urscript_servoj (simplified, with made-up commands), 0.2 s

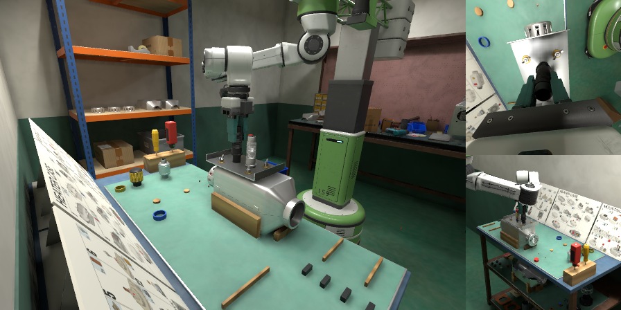R joints 60 78 -93 115 -103 92 144, 710 -11 248, 0 0 -100, -100 0 0, 31. Torso joints 507. Base. Camera 1186 484 407, -65 -70 -30, -74 68 2
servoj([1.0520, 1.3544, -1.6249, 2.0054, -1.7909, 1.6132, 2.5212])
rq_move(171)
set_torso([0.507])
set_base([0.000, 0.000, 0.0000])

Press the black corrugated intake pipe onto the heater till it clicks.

servoj([1.0512, 1.3556, -1.6242, 2.0056, -1.7891, 1.6134, 2.5217])
rq_move(252)
set_base([0.000, 0.000, -0.0001])
